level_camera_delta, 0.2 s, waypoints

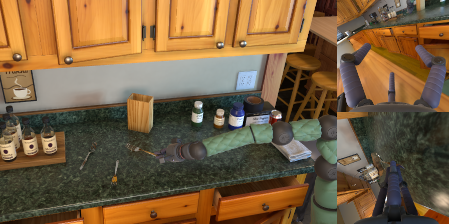R 1 1069 1345, -68 53 51, 63 78 4, 10. L 718 998 678, -89 7 45, 44 -11 89, 102. Camera 1133, 2 53 85, 100 -4 0

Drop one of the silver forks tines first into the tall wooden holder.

R495481498520488490490 L500500500500500500500
